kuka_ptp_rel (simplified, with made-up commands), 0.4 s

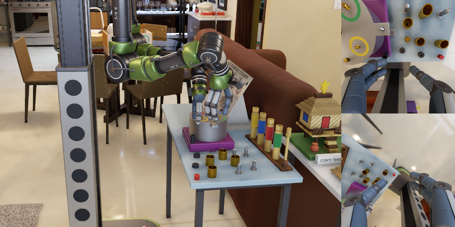R joints 37 -8 121 41 -103 111, 382 -364 1062, 0 0 -100, -71 -71 0, 50, tips 0 -34 145, 12 33 147, -12 33 147. L joints -38 -2 93 33 -72 118, 362 -66 930, -2 4 -100, -9 -100 -4, 48, tips 0 33 145, 12 -32 146, -12 -32 146. Torso joints 821. Base. Camera 103 -1559 1501, 9 94 -34, 100 -9 1

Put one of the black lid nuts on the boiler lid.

R: PTP_REL {A1 0.07, A2 -0.06, A3 0.07, A4 0.03, A5 -0.03, A6 -0.05}
R: GRIP(49.9)
L: PTP_REL {A1 -0.54, A2 8.26, A3 -23.05, A4 3.91, A5 -1.92, A6 -28.50}
L: GRIP(48.2)
